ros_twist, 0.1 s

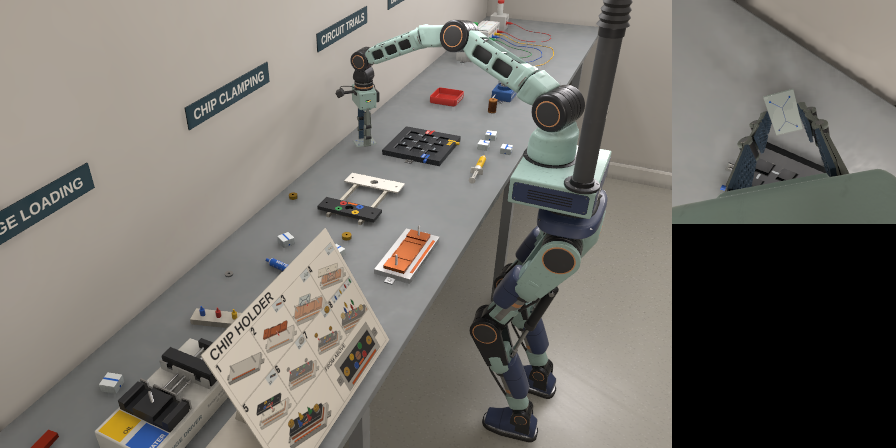R 683 -125 41, 0 0 -100, 69 -72 0, 49. Base. Camera -229 1703 1011, 42 -73 -55, -88 -47 -4

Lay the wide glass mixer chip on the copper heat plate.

twist: {linear: {x: -0.058, y: 0.085, z: 0.198}, angular: {x: -0.01, y: -0.02, z: 0.13}}
gripper: {position: 0.045}
cmd_vel: {linear: {x: 0.000, y: 0.000}, angular: {z: 0.00}}
